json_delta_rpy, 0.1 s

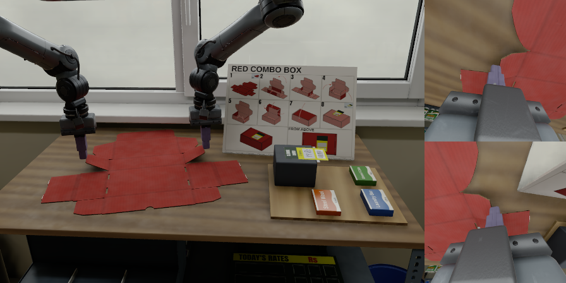R 483 -185 51, 0 -1 -100, 1 -100 1, 0. L 480 192 52, 0 0 -100, 1 -100 0, 0. Base. Camera -638 -26 561, 90 -15 -41, -16 -99 -1

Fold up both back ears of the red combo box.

{"right": {"position": {"x": -0.4, "y": -4.7, "z": -11.5}}, "left": {"position": {"x": 0.0, "y": 4.9, "z": -11.8}}}
